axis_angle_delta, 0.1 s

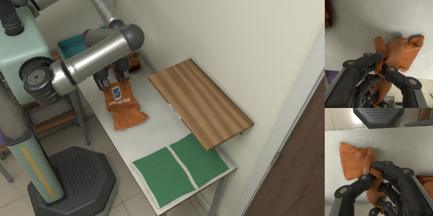R 343 4 942, 8 0 -100, -8 100 -1, 4, tips 0 -13 144, 23 -1 144, 0 9 147, -23 -2 146. L 448 13 940, -7 -1 -100, 10 -100 1, 3, tips 0 10 144, 23 -2 146, 0 -11 147, -23 1 144. Base. Camera 66 -1086 2130, 31 54 -78, 88 -48 1

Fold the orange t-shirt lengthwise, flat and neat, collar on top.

right position: -0.1 2.0 -2.0; rotation: 0.83 -0.53 0.15 0.3; gripper: 0.1; thumb: 0.0 1.1 -0.5; index: 0.0 -0.2 -0.1; middle: 0.0 -0.9 -0.4; ring: 0.0 -0.4 -0.2
left position: -0.1 2.1 -2.2; rotation: 0.52 -0.48 0.70 0.1; gripper: 0.0; thumb: 0.0 -1.1 -0.5; index: 0.0 0.5 -0.3; middle: 0.0 0.9 -0.4; ring: 0.0 0.1 -0.1
base: 0.0 0.0 0.0
